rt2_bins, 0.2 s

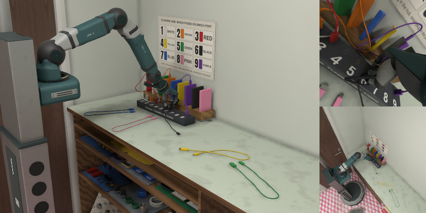R 703 11 48, 6 -2 -100, 100 2 5, 4, tips 18 32 106, 18 59 108, 6 45 63. Base. Camera -549 -1573 732, 56 76 -32, 80 -60 -1

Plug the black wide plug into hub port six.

0 128 128 127 128 128 128 255 128 128 128 128 128 128 128 128 128 128 128 128
